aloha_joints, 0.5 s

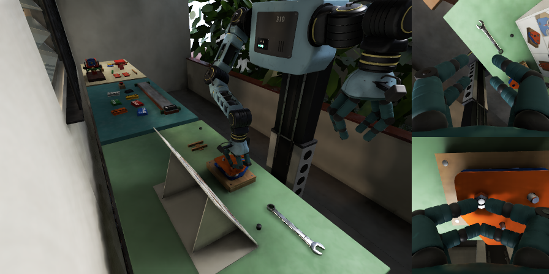R joints 35 0 -85 77 -145 82 -11, 307 80 63, 1 0 -100, -1 -100 0, 7, tips 19 -10 109, 19 13 109, -19 5 107, -19 -5 107. L joints 74 121 -72 136 -81 87 -21, 260 429 383, 0 0 -100, 79 -61 0, 30, tips 19 23 131, 19 -23 131, -19 -23 131, -19 23 131. Torso joints 934. Base. Camera 746 645 620, -41 -76 -50, -88 48 -2
[1.296, 2.110, -1.252, 2.372, -1.419, 1.526, -0.372, 0.27, 0.019, 0.023, 0.131, 0.019, -0.023, 0.131, -0.019, -0.023, 0.131, -0.019, 0.023, 0.131, 0.613, 0.003, -1.488, 1.345, -2.533, 1.431, -0.192, 0.06, 0.019, -0.010, 0.109, 0.019, 0.013, 0.109, -0.019, 0.005, 0.107, -0.019, -0.005, 0.107, 0.934, 0.000, 0.000, 0.000]

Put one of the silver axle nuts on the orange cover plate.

[1.296, 2.110, -1.254, 2.370, -1.420, 1.524, -0.374, 0.27, 0.019, 0.023, 0.131, 0.019, -0.023, 0.131, -0.019, -0.023, 0.131, -0.019, 0.022, 0.131, 0.601, -0.087, -1.431, 1.209, -2.550, 1.418, 0.966, 0.00, 0.019, -0.002, 0.103, 0.019, -0.001, 0.099, -0.019, -0.003, 0.100, -0.019, 0.003, 0.100, 0.934, 0.000, 0.000, 0.000]
